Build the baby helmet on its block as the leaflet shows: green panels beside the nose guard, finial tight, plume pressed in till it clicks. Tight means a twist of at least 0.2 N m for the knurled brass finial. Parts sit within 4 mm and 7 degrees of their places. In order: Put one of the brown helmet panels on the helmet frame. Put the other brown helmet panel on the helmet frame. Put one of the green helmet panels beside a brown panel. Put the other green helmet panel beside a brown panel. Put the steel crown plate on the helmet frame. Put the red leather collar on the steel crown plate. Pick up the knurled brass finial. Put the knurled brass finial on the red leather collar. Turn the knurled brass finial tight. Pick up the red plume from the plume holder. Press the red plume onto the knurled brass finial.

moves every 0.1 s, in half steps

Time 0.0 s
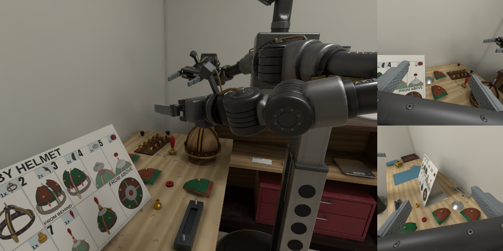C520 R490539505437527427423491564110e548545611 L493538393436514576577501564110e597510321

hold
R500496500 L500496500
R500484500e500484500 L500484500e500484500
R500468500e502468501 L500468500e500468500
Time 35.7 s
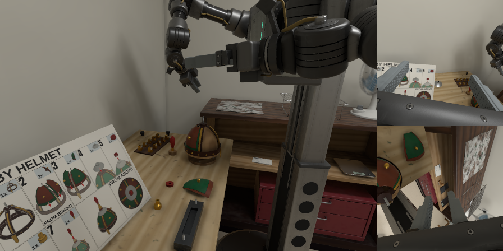C520 R516550525553571546515439578029e492454532 L507509377424514564565501576110e626482324

B500500418
B500500416
B500500418
B500500418
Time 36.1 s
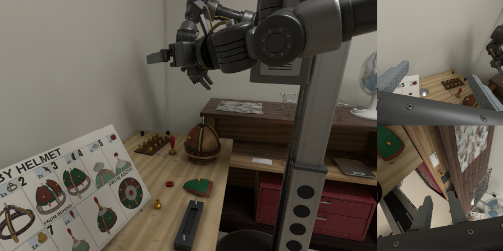C520 R532550544562571532534439572029e510454556 L487509402442514581581501558110e589482321

B500500420
B500500423
B500500428
B500500433
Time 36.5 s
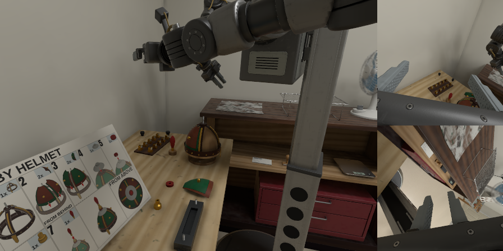C520 R551550556568571517549439562029e533454573 L475509428462514591592501538110e555482326

B500500440
B500500445
B500500452
L501500498 B500500462
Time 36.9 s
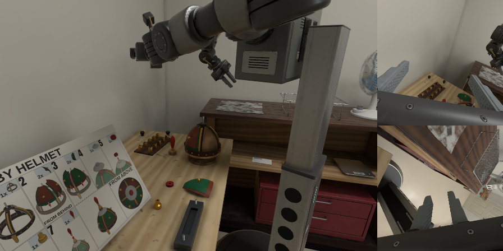C520 R565550562570571506558439554029e551454582 L471509447476514596597501524110e533482335

R498500499 B500500470
L501500496 B500500478
B500500486
R499500498500498500500 B498500495
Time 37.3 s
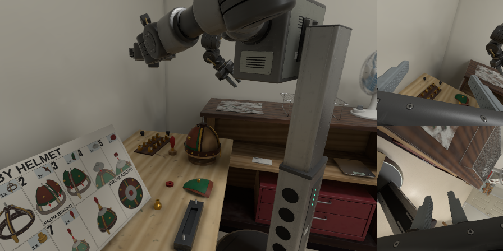C520 R570550564570571502561439551029e559454585 L470509454482514597598501518110e524482340

L501500498 B490500502
R501498498 B476500508
B461499511
B450499514
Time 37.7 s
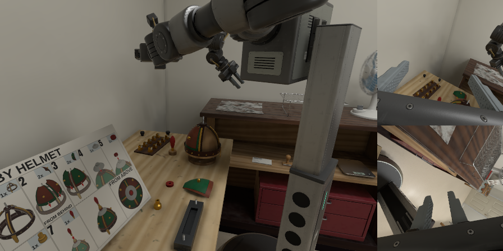C520 R575550555570571504559439553029e563454577 L477510444480514597598501520110e533482332

B443499515
B442499514
B443499514
B451499512
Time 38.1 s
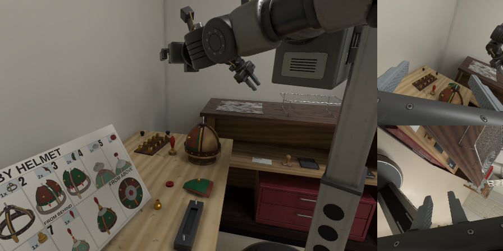C520 R591550536569572508557439555029e576454559 L499509420475513596597501525110e557482313

B462500510
B475500506
hold
hold
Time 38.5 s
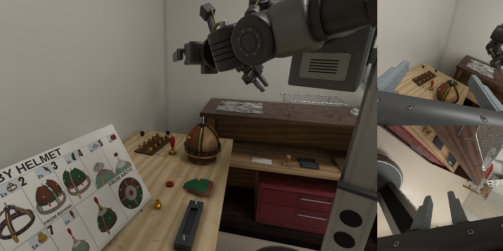C520 R597549530569572509556439556029e583454551 L506509412474513596597502526110e569482304

hold
hold
hold
hold
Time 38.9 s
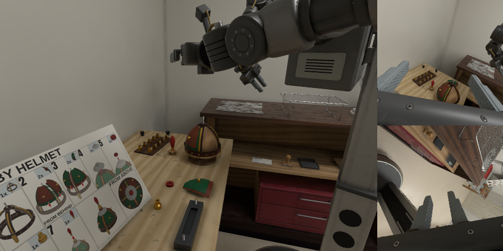C520 R596550531569571508556439556029e583454551 L505510414474514596597501526110e568482304

hold
hold
hold
L478502510498498499460
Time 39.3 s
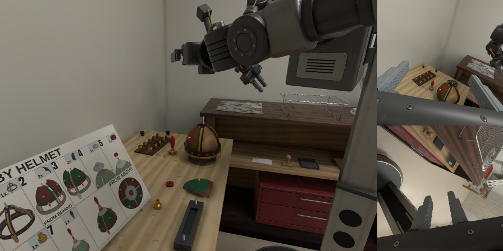C520 R596550531569571508556439556029e583454551 L505510414474514596596501526110e569482304

L458506514495496496460
L439518523492492493460
L429534528486488492460
L426556538481484488460
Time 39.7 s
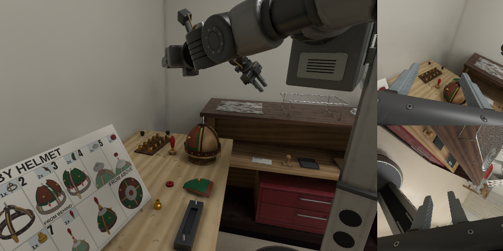C520 R596550531569572509556439556029e583454551 L494513418470520593595499531076e555482306

L432576544477482485464
L449594545476480484500
L467604540476480484500
L485612535476480484500
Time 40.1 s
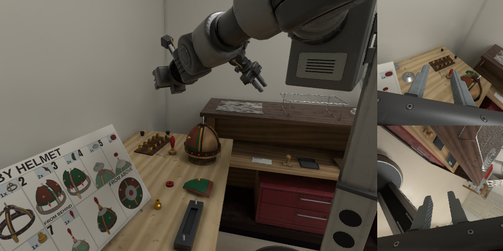C520 R596550531569571509556439556029e583454551 L482534427461540583589495545040e533483314

L497614530477482487500
L506614529477482487500
L515614527477482487500
L524612524479484487500
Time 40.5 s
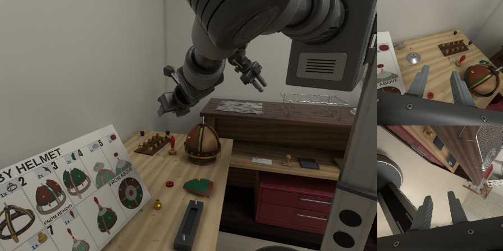C520 R596550531569571509556439556029e583454551 L483557433456556570582494556040e515487326

L529612521481484488500
L537612517481484488500
L542610515481484488500
L546604512481486488500
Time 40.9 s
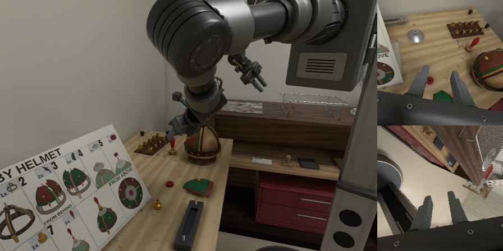C520 R596550531569572509556439556029e583454551 L491580437455569557575495566040e501498342

L551602511483486488500
L554596508483486488500e474574578
L555588504485486489500e482570572
L554576502486488492500
